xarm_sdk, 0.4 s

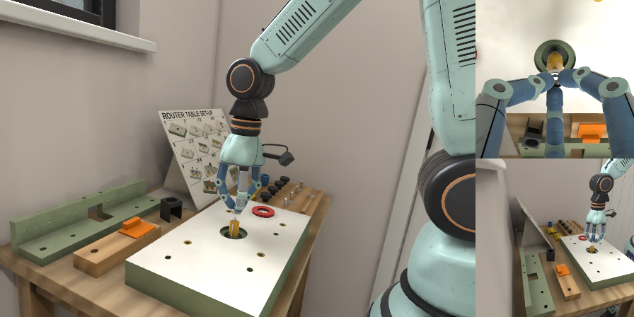R 323 -50 84, 0 0 -100, 58 81 0, 7, tips 0 -10 145, 12 5 145, -10 6 145. Base. Camera 167 481 312, 29 -93 -23, -94 -32 10
arm.set_servo_cartesian([323.2, -50.2, 83.5, 179.9, 0.0, 144.2])
arm.set_gripper_position(43)
arm.move_thumb(0.0, -9.6, 145.2)
arm.move_index(12.5, 5.4, 145.2)
arm.move_middle(-10.1, 5.8, 145.5)
base.move(0.0, 0.0, 0.0)

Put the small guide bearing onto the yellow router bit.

arm.set_servo_cartesian([324.6, -50.9, 75.8, 179.9, 0.0, 144.3])
arm.set_gripper_position(0)
arm.move_thumb(0.0, 5.5, 136.3)
arm.move_index(-8.5, -4.6, 131.2)
arm.move_middle(10.9, -6.2, 130.5)
